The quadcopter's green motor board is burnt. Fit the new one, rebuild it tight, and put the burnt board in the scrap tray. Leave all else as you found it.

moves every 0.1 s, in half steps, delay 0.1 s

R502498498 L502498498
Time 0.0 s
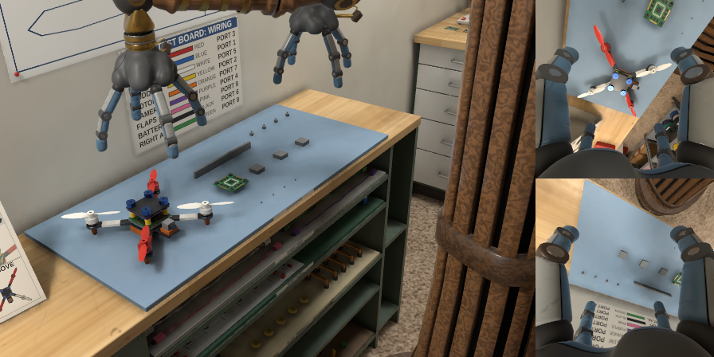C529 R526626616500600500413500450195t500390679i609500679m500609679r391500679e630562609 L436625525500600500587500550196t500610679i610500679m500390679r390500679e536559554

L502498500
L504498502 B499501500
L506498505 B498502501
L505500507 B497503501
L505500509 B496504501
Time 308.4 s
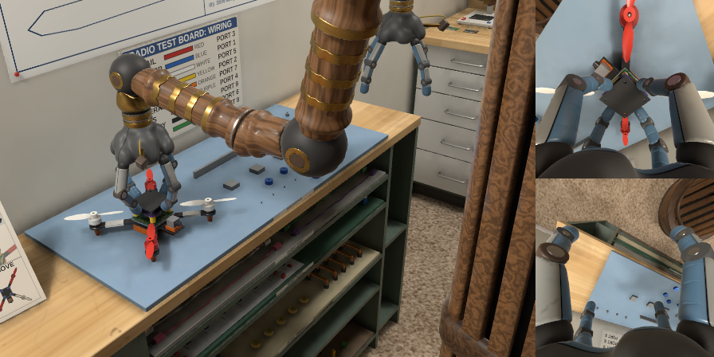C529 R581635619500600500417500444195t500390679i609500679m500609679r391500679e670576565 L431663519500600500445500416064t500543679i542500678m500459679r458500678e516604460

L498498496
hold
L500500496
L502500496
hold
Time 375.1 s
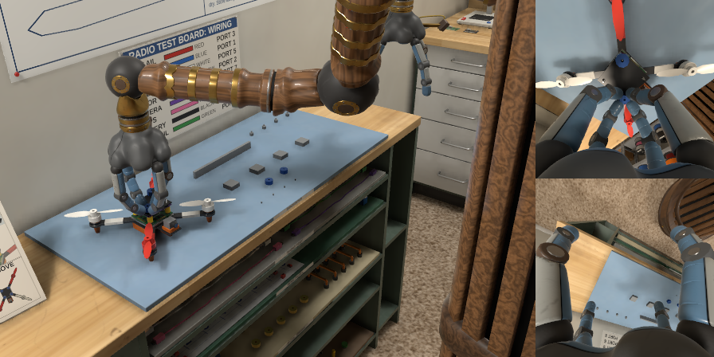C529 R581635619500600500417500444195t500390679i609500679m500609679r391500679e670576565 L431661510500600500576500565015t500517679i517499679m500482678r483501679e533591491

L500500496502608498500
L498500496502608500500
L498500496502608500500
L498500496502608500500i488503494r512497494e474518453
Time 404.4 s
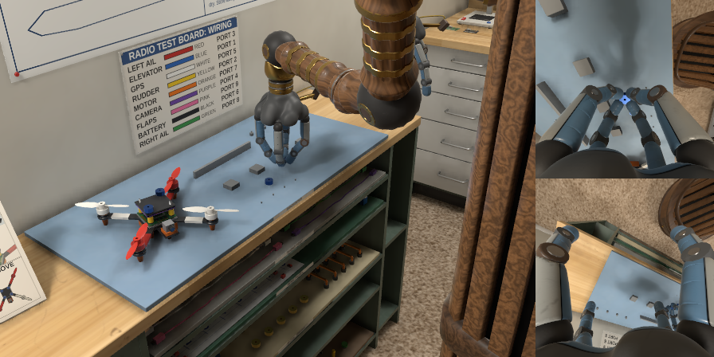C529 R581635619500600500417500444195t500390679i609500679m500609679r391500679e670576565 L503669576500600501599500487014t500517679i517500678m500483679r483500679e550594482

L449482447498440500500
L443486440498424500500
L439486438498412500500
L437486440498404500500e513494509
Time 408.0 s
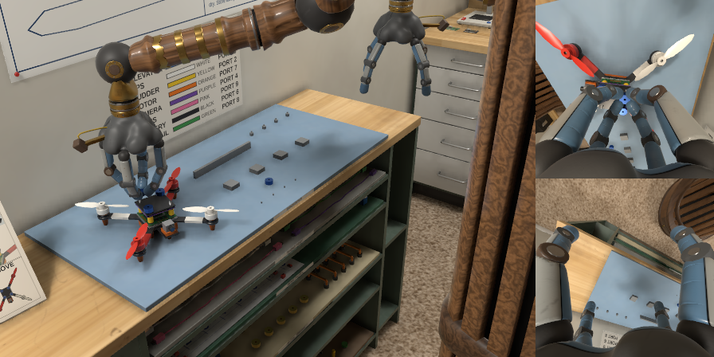C529 R581635619500600500417500444195t500390679i609500679m500609679r391500679e670576565 L425658520501600500400501505014t500517679i517500679m500483679r483500679e526561520

L496510496
L500506496
L500504498
hold
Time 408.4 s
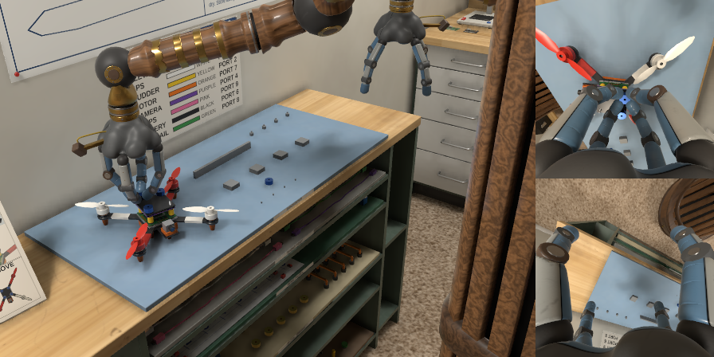C529 R581635619500600500417500444195t500390679i609500679m500609679r391500679e670576565 L424660520500600500400500506014t500517679i517500679m500483679r483500679e524562519

hold
Lt500492496i493500496m499510495r508500496
hold
L500500496
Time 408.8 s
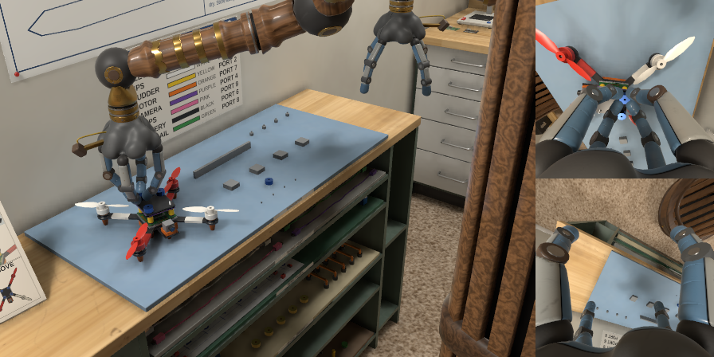C529 R581635619500600500417500444195t500390679i609500679m500609679r391500679e670576565 L424660520500600500400500506014t500517679i517500679m500483680r482500679e524562519

L500504496
L500506496500506500500
L498504498500544500500
L500502498500584500500t500491495i491500496m499511494r510500495
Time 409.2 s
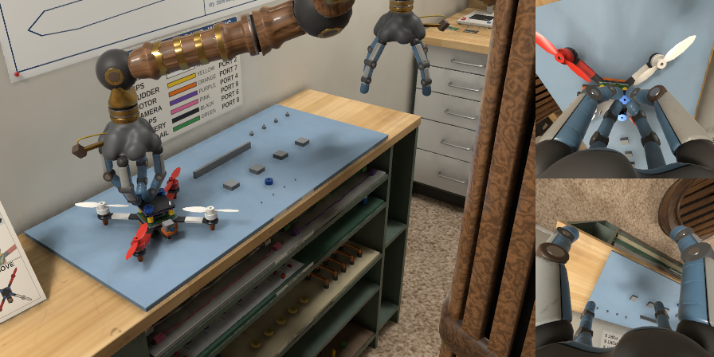C529 R581635619500600500417500444195t500390679i609500679m500609679r391500679e670576565 L424661520500600500401500512015t500517679i517500679m500483680r482500679e524563519

L500502498502602500500i490500495m499513493r511500494
L500502498502608500500t500490494i489501494r512500493
L500502498502610500500m500514493
L500502498502610500500
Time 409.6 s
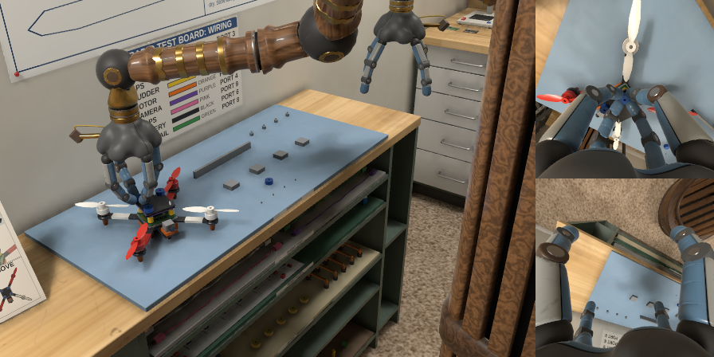C529 R581635619500600500417500444195t500390679i609500679m500609679r391500679e670576565 L424661520500600500437500577014t500516679i517499679m499483679r483500679e526572511

L500502496502610500500r512500494
L502502496502610500500
L500502496502610500500
L500502496500610498500
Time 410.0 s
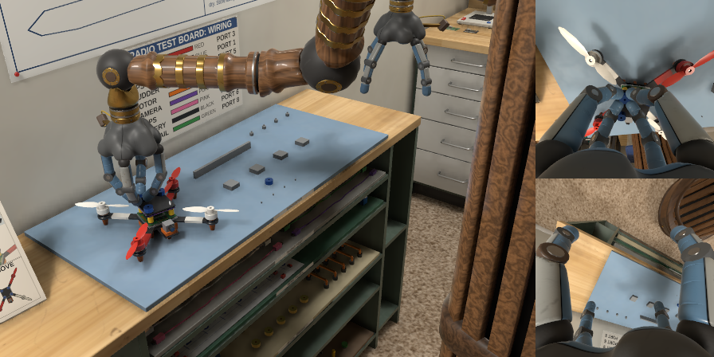C529 R581635619500600500417500444195t500390679i609500679m500609679r391500679e670576565 L424661521500600500514500599014t500516679i517500679m500483679r483500679e526583500

L500502496500610498500e482534454
L500502496502608498500
L500500496502608500500
L500502496502610500500
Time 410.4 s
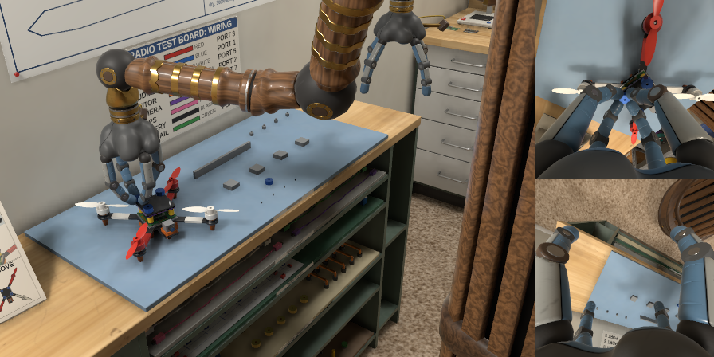C529 R581635619500600500417500444195t500390679i609500679m500609679r391500679e670576565 L424661521500600499588501548014t500517679i517500679m500483680r483500679e523593486

L501502494502610498500e480520460
L500502496502610498500
L500502496502608500500
L500500496502606500500
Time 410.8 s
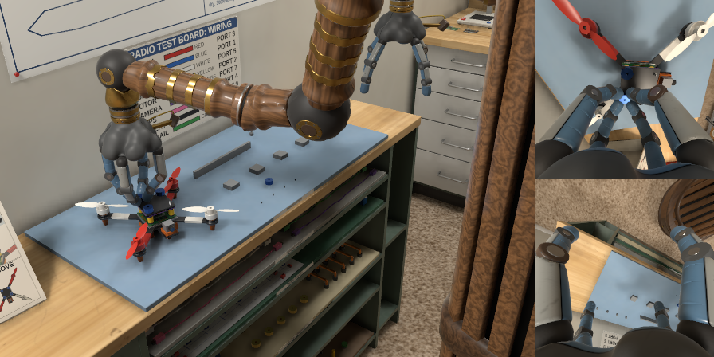C529 R581635619500600500417500444195t500390679i609500679m500609679r391500679e670576565 L424661520500600500595500468014t500516679i517500679m500483680r483500679e519598476

L500502496500604498500
L498502496500604498500e482506482
L498502496502604500500
L498500496502604500500
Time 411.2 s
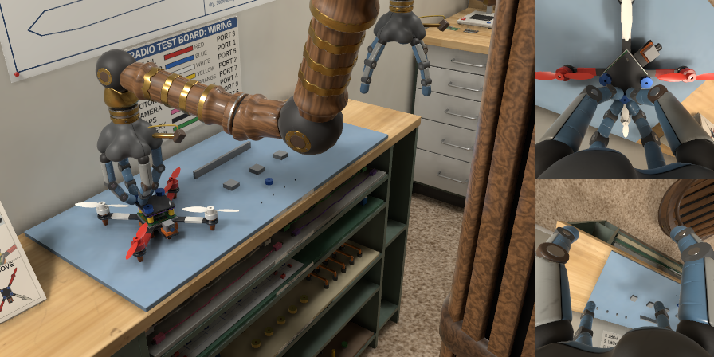C529 R581635619500600500417500444195t500390679i609500679m500609679r391500679e670576565 L424661520500600500553500415014t500516679i517500679m500483680r483500679e516600472

L498500496500602500500
L498502496500600500500e489502489
L498502496502598500500
L498500496502598500500
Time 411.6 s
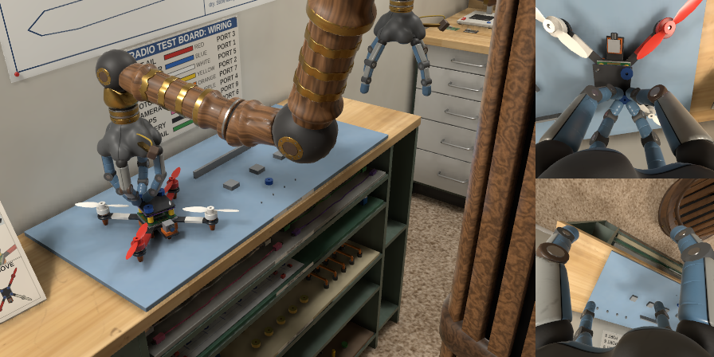C529 R581635619500600500417500444195t500390679i609500679m500609679r391500679e670576565 L424661520500600500470500405014t500516679i517500679m500483680r483500679e513602466

L498500498500598500500
L498502498500598500500
L500502498502598500500
L500500498502600502500e495500493
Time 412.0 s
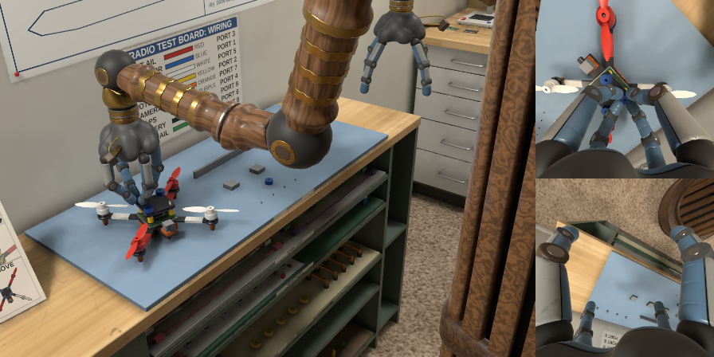C529 R581635619500600500417500444195t500390679i609500679m500609679r391500679e670576565 L424661520501600500418501443014t500516679i517500679m500483680r483500679e510602464

L500500498502600502500
L500502498500598500500
L500502498500598500500t500491495i490501495m500513493r511499494
L500500498502574500500t500496498i495500498m500506497r505500498
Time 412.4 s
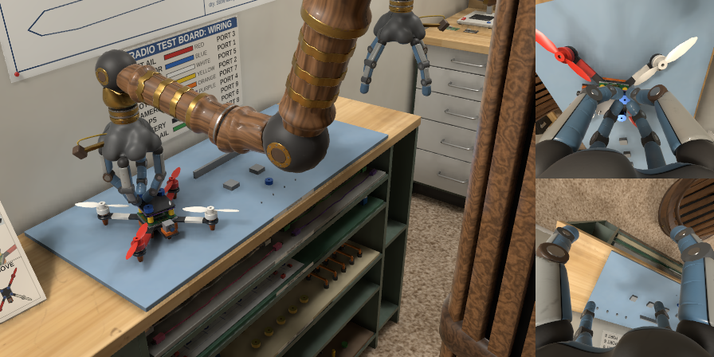C529 R581635619500600500417500444195t500390679i609500679m500609679r391500679e670576565 L424661520501600500401501515014t500516679i517500679m500483680r483500679e509603461

L500498498502536500500t500500499i500499500m500499500r499500500
L500498498500512500500t500501500i501500500
Lt500501500i502500500m500498500r499500500
Lt500502500i502500500m500498500r498500500
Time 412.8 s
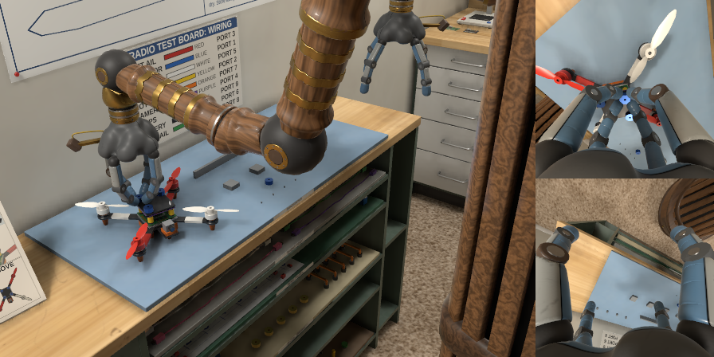C529 R581635619500600500417500444195t500390679i609500679m500609679r391500679e670576565 L424661520501600500408501540018t500518679i518499679m500481680r481500679e508603460

Lt500503500i503500500m500497500r497500500
Lt500505500i505500500m500495500r495500500
Lm500496500r497500500
L500500498502490500500m500497499
L500500498500454500500i501501500
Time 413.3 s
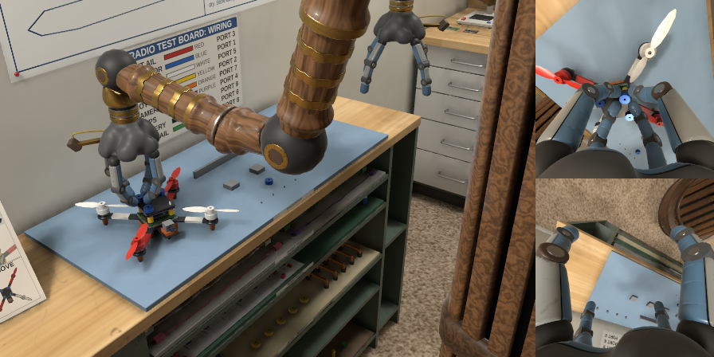C529 R581635619500600500417500444195t500390679i609500679m500609679r391500679e670576565 L424661520500600500408500539028t500524679i523499679m500477680r477500679e508603460

L500498496500418500500
L500498498500404500500e508496519
L500500498500402500500
L500500498500402500500
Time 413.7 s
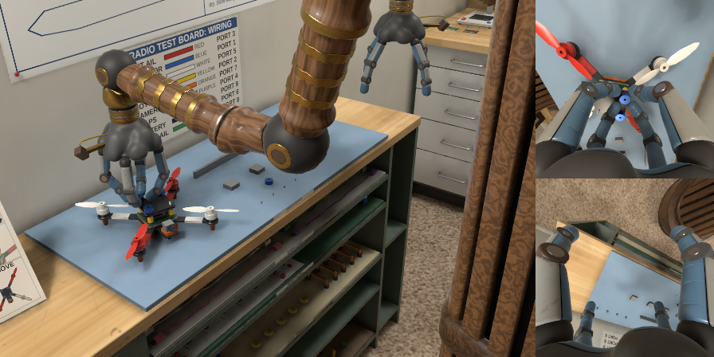C529 R581635619500600500417500444195t500390679i609500679m500609679r391500679e670576565 L424661520500600500401500489029t500524679i524500679m500476679r477500679e510603461

L498500496500402500500m500501500
L500498496500402498500
L500498496500402498500e508492525
L500500498498402500500
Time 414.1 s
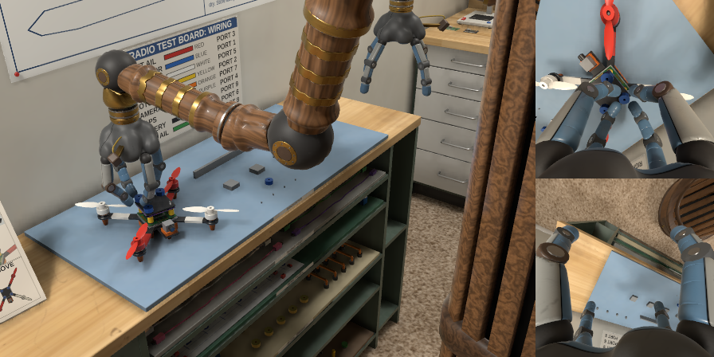C529 R581635619500600500417500444195t500390679i609500679m500609679r391500679e670576565 L424661520500600501435501424028t500524679i524500679m500476679r477500679e511602464

L502500500498402500500
L500500498500402500500
L500498498500400500500
L500498496500398498500e509490531
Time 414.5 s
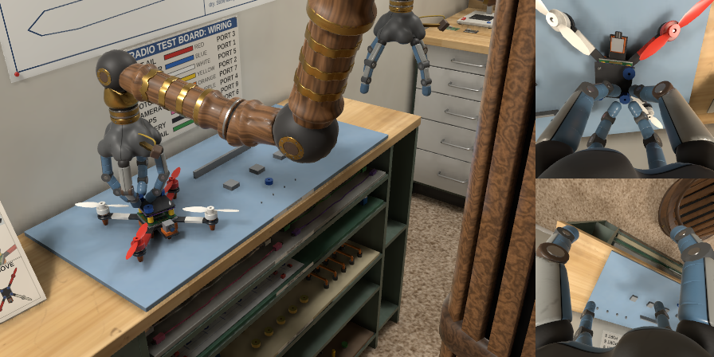C529 R581635619500600500417500444195t500390679i609500679m500609679r391500679e670576565 L424661520500600500513500401028t500524679i524500679m500477679r477500679e514601468

L500498498500398498500
L500500498500398500500
L500500498498396500500e513486535
L500498498498396500500
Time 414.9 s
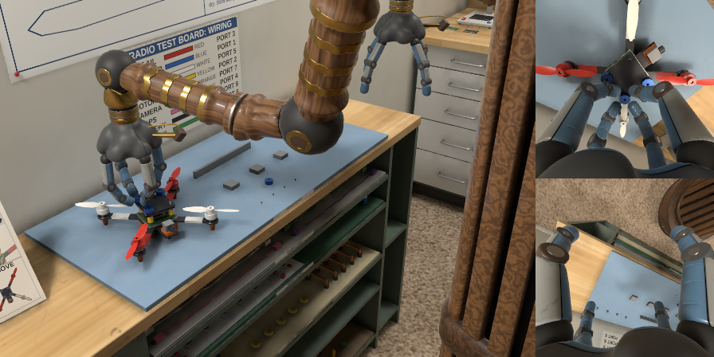C529 R581635619500600500417500444195t500390679i609500679m500609679r391500679e670576565 L424661520500600501573500432028t500524679i524500679m500477679r477500679e516600472

L500498498500396500500
L500498496500394500500e514478543
L500498496500392500500
L500500498500392500500
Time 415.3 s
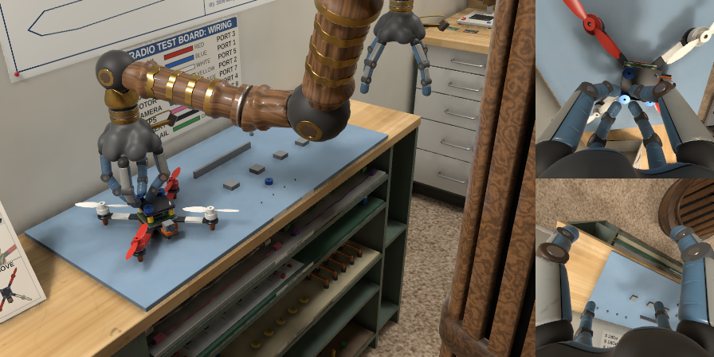C529 R581635619500600500417500444195t500390679i609500679m500609679r391500679e670576565 L424661520500600501599500516028t500524679i524500679m500477679r477500679e521595483

L500500498498392500500
L500498498498392500500e511464559
L500498498500392500500
L500498498500392500500
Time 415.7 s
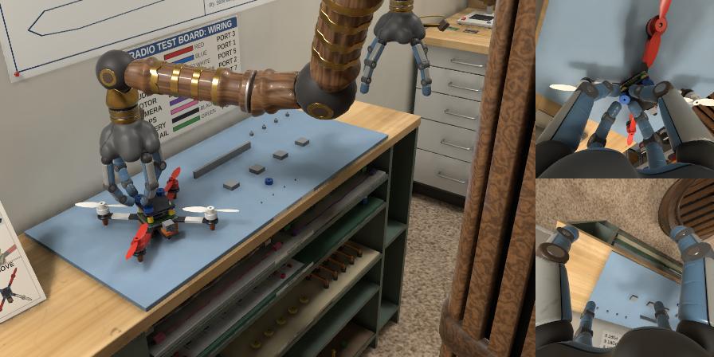C529 R581635619500600500417500444195t500390679i609500679m500609679r391500679e670576565 L424661520500600500564499577028t500524679i524500679m500477679r477500679e524590491

L500498496498394500500
L498498496498392500500
L498498498498392500500
L498498498498392500500
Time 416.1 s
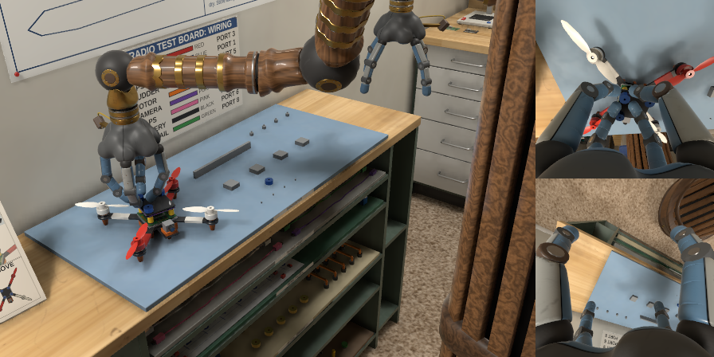C529 R581635619500600500417500444195t500390679i609500679m500609679r391500679e670576565 L424661520501600501476499597028t500524679i524500679m500477679r477500679e526579505

L498498498498392500500
L500498498500392500500e493446550
L500498498498394500500
L500498498498398500500t500498500i499500500m500501500r502500500
